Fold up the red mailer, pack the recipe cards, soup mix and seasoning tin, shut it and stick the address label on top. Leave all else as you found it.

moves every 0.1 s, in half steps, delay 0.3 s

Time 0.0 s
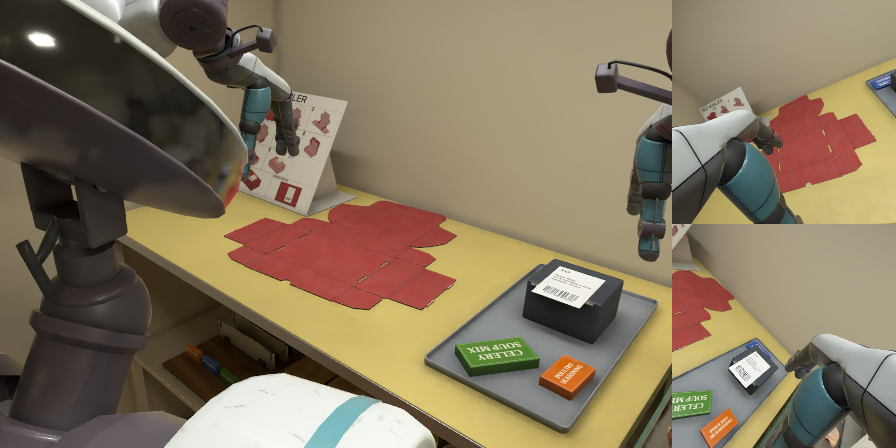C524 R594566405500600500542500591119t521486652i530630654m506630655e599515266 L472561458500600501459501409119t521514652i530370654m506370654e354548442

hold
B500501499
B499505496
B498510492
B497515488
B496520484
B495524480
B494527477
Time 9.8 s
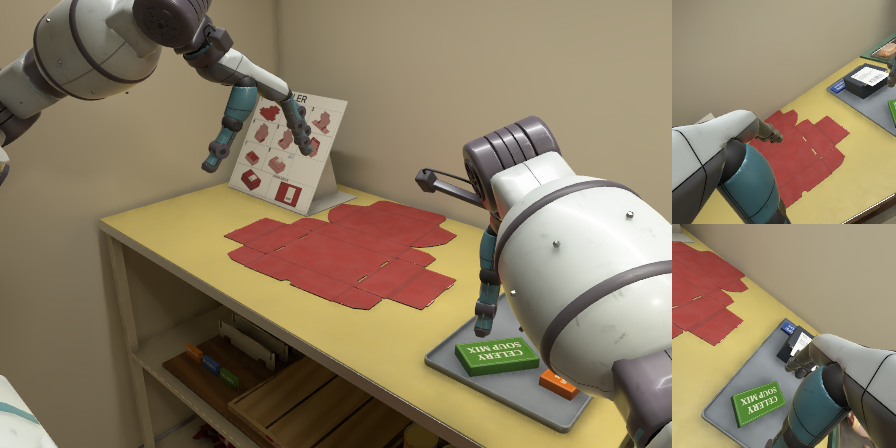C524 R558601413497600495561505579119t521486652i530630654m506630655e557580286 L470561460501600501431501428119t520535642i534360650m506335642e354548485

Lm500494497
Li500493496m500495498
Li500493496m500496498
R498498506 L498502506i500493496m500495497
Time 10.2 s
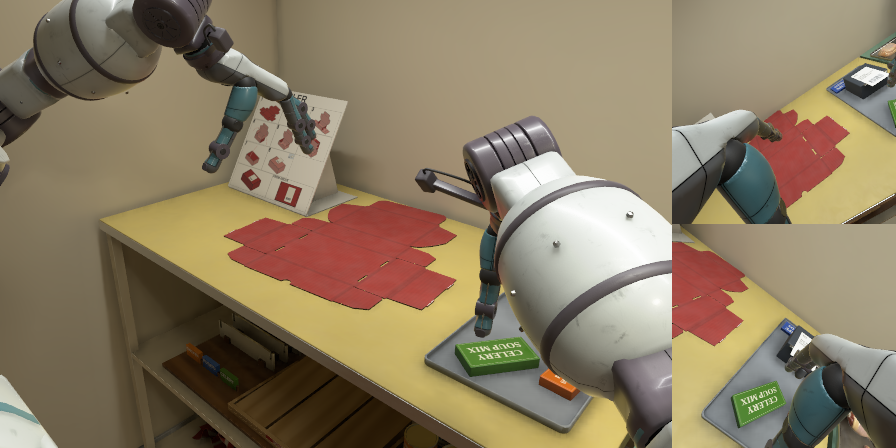C524 R558601413497600495561505579119t521486652i530630654m506630655e557580286 L470561460501600501431501428119t520535642i535357648m506324635e354548485

R494496532500498500500 L490512530497508501500i501493496m500495496
R488496561497496501500 L482524561495514503500i501493496m500495496
R482494587497494501500e501490585 L474534586494518504500i501493496m500495496
R480492599497494501500 L470538597494522504500i501494496m500496497
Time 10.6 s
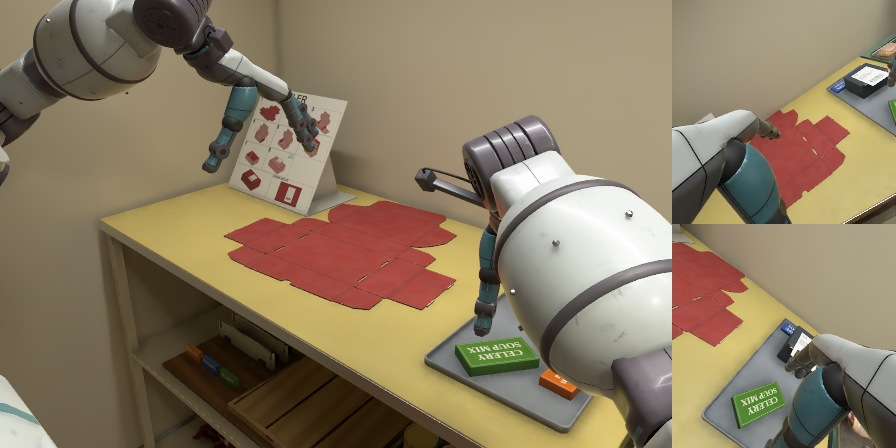C524 R557600416497600496561505579119t521486652i530630654m506630655e558580289 L470562462500600500429500430119t520535642i534352645m506317632e352550485

R480492599497494501500 L470538597492522504500i500494495m500496496e438538496
R481492597497494501500 L470538596493522502500i500494495m500498498e449532496
R481490597497494501500 L471536594495522503500i500494495e461530496
R480492599500494500500 L470538596494522504500e470526496
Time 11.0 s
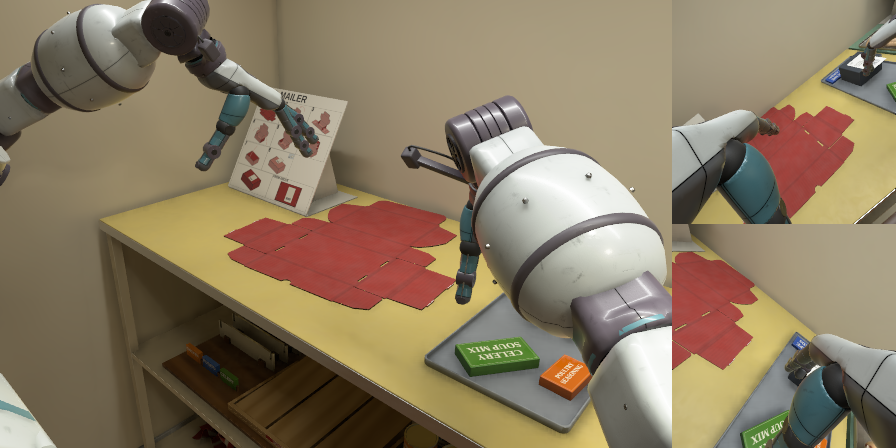C524 R553599436495600493557509582119t521486652i530630654m506630655e557578309 L463570481496600496419494441119t520535642i536345641m506312627e340558485

R479494601500492500500 L470538597494522504500i501494495e478520497
R480500599500492500500 L470538596495522503500i501494495
R482518593499494502500 L470540596495522503500i501494495
R484536587499494502500 L472538596496522505500i501494495
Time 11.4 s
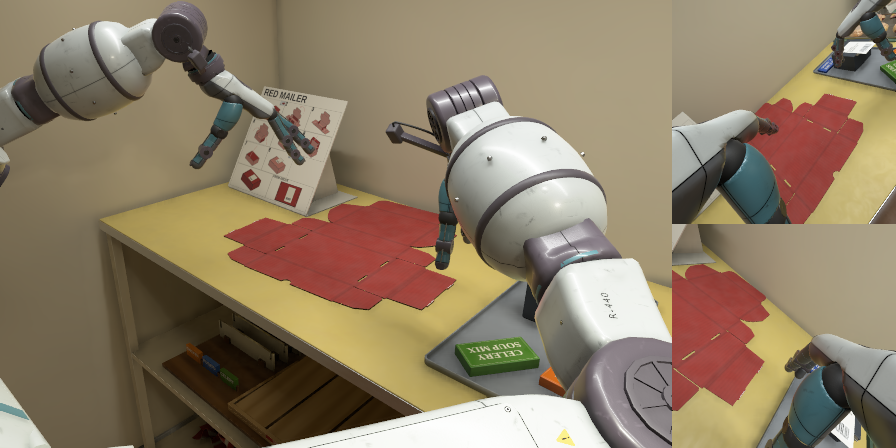C524 R548597459494599490552512585119t521486652i530630654m506630655e552575331 L456579504491599492410488459119t520535642i535343639m506310626e333564484

R486560573500494500500e473518563 L472538596496522505500i501494495
R489574559500494500500e477528543 L473538594494522504500i500494495
R492572542e484530530 L472542592494522504500i500494495
R494556530500498500500 L474546590496522505500i500494495
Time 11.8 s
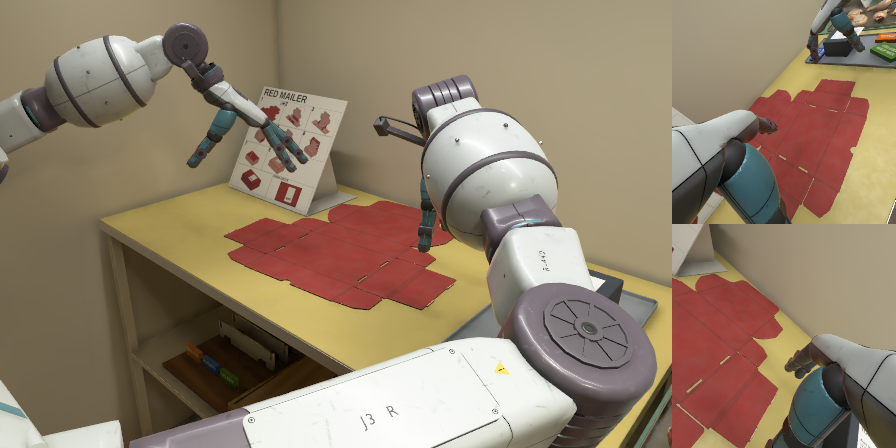C524 R545604476493599488548514587119t521486652i530630654m506630655e545576348 L450586522486599490405484473119t520535642i536341638m506310626e335568485

R497534514 L474558584496520505500i501494495
L479566577496520505500i501494495e540512505
L479576569498520506500i501494494e542512506
L482578559498520506500i501495494
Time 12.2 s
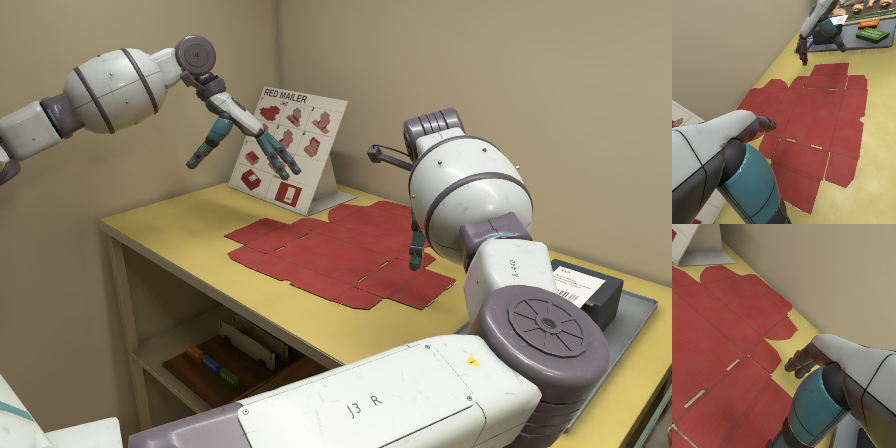C524 R543616482493599487546515587119t521486652i530630654m506630655e542581354 L443597542482597487402480490119t520535642i536336633m506310626e342572486

L486572548499516504500i501494494
L490556537499512504500
L496530520i500495494
L500508506i500495494
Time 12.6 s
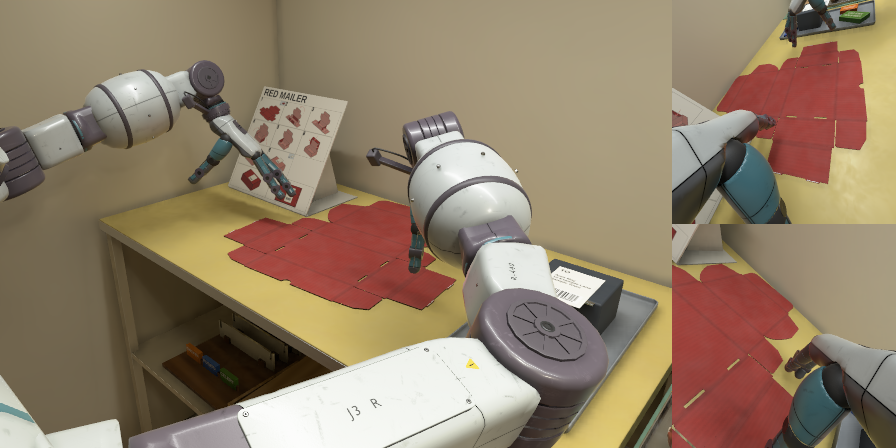C524 R543616482493599487546514587119t521486652i530630654m506630655e542582354 L438614556476596487403477506119t520535642i537330628m506310626e352575488

L500498500502500501500i500495494
R500500500 Li501495494
R502504501 L500504500i501495494
R501520503 L496522507i501495494
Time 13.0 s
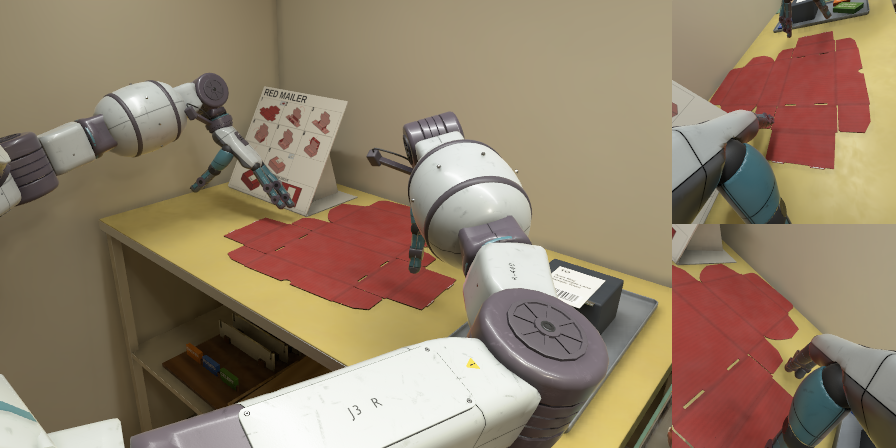C524 R543616482493599487546514587119t521486652i530630654m506630655e542582354 L438617558475596488403476508119t520535642i537327625m506310626e356576488

R501536503 L492542510
R502542501 L495550509i500495494
R502538501 L499546504i500498497e494514498
R501530498 L500540500e494512498
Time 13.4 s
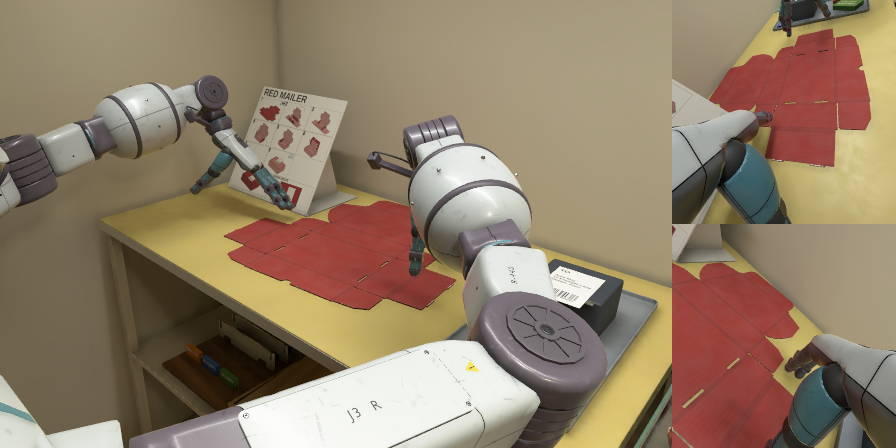C524 R543619483493599487546514587119t521486652i530630654m506630655e542584354 L437621559475596488403476508119t520535642i538322619m506310626e355578488

R501524498 L499532497i500499498e492514497
R500518500 L499528497i500497496m498502502e500510500
Lm498505506
Lm498509510
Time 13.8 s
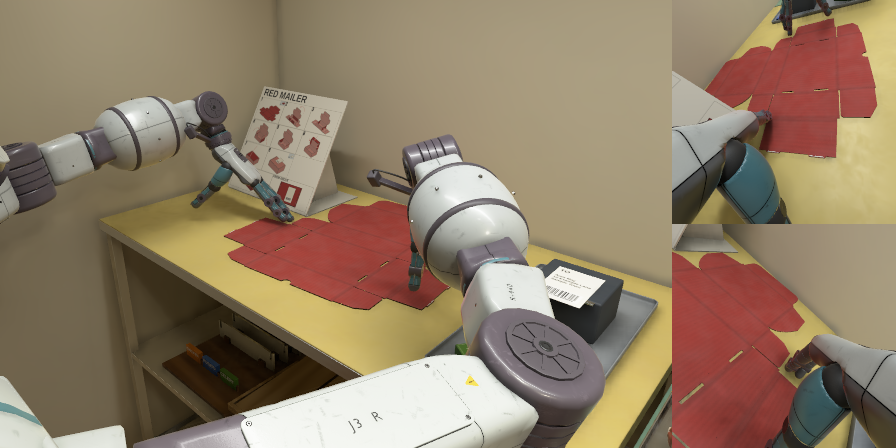C524 R544625482494599488547513588119t521486652i530630654m506631654e542587353 L437628559478597488403478507119t520535642i538322619m507308623e353581488

Rm501499501 Li500499498m498511512
R501514498m501499501 L501516498m498512512
R495512490 L493508489
R487508481 L485498480i501497496m500509510
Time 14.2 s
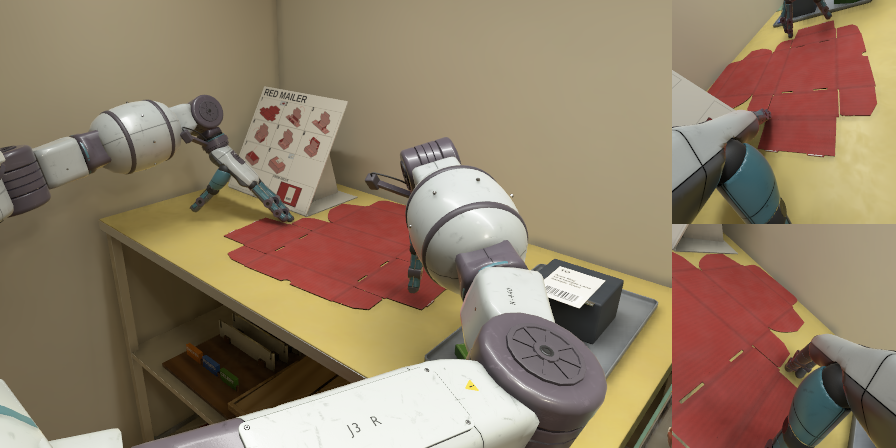C524 R544625482495599489547512588119t521486652i530630654m506631654e542588352 L437629559480597488402481507119t520535642i538320617m506309624e352582487

R480508477m500495502 L482498477m503506508
R477508473m500493502e508502484 L482502479m506505507
R473508468m500492502e512498477 L477506475497504508500i500499498m509503504
R466508461495502503500m500492502 L472508470497506508500m510503503
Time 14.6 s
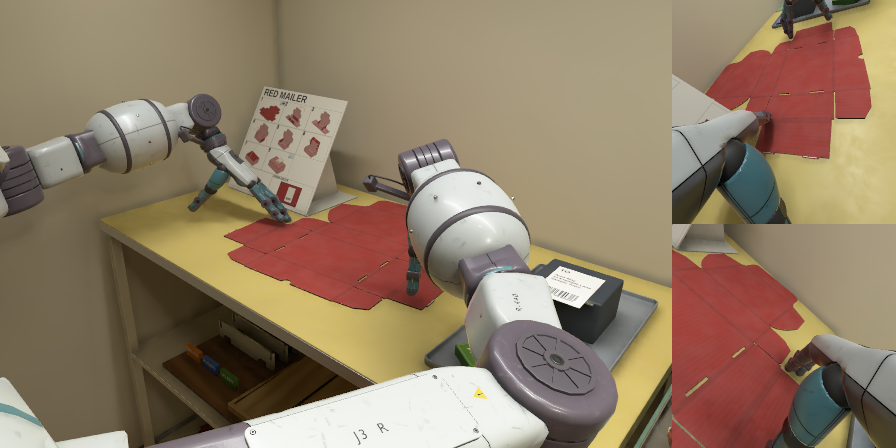C524 R541625479495599490547512588119t521486652i530630653m506635653e544588349 L435627556479597488402480507119t520535642i538321618m503312627e347582487

R461508458495504503500m500491502 L468506468i500499498m509498497
R460508455494504504500 L469506467498504506500i500497495m505495493
R462508456m500492502 L469504467498506506500m498495493e461494491
R463508454494502504500 L470502469m490495493e465492492
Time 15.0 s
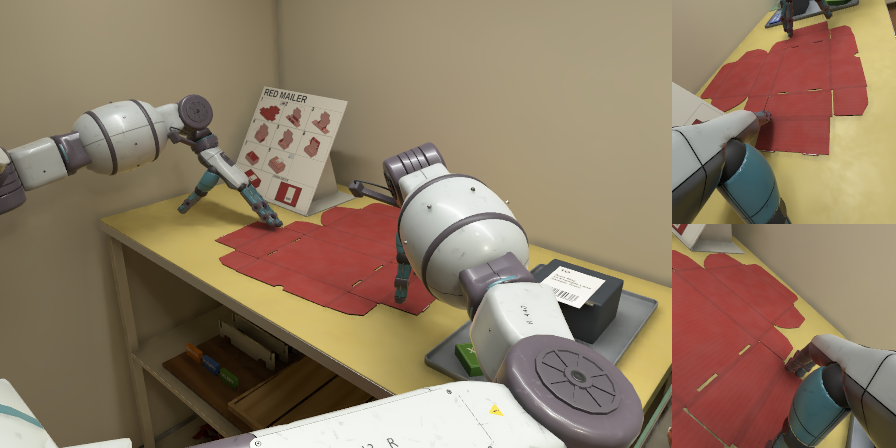C524 R535625472495599490548511587119t521486652i530630653m506632654e547589343 L430628550477597489403478508119t520535642i538323620m512309625e339583486

R462508456494504504500 L472500470499504502500m486497494e463492492
R462510456 L473502468497504501500m488502501e461496489
R460510455495502503500m500496500 L470500469497504501500m493506507e460500487
R461510453495502503500 L470502469m502512515
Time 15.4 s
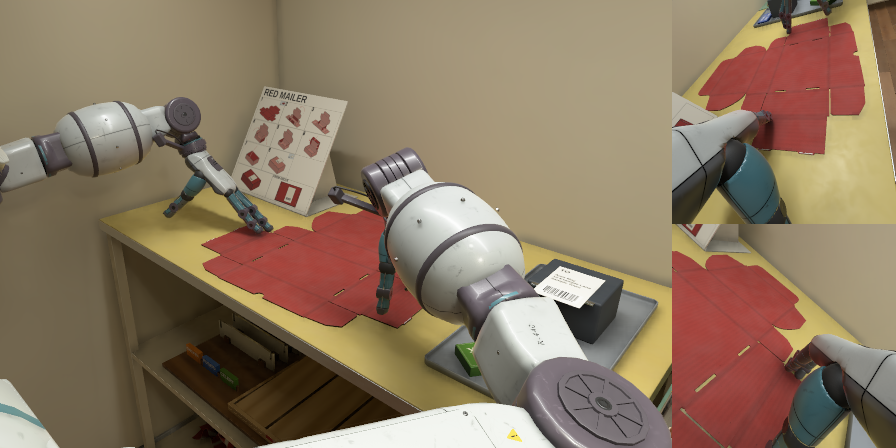C524 R527625463495599490550511586119t521486652i530630653m506629655e549590336 L423628543475596489403476511119t520535642i537322619m504302615e329581483

R463508454494504504500 L470502469499502502500m511511514
R462508456m501497501e506500481 L470502469499504502500m514511513
R462508456494502504500 L470506469m514509511
R461508458494504504500 L471506467497504503500m513507508
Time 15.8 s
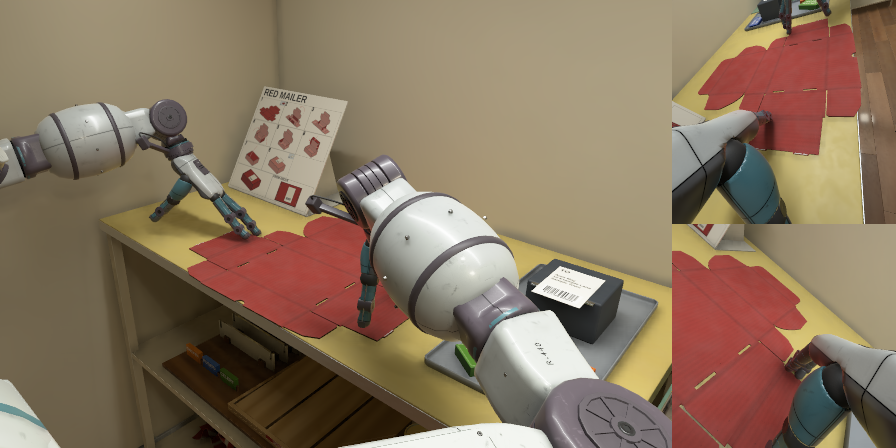C524 R519625453495599490552511585119t521486652i530630653m506629654e551591331 L417628536476596490404477513119t520535642i537322619m500308622e320581480

R461508458 L471506467m509506507
R462508456495502503500 L468506468499504504500m502505506
R460508455495502503500m500497501e505500485 L468506468499506504500m492504505
R461508458494504504500e504498487 L470504469498506506500m486503502
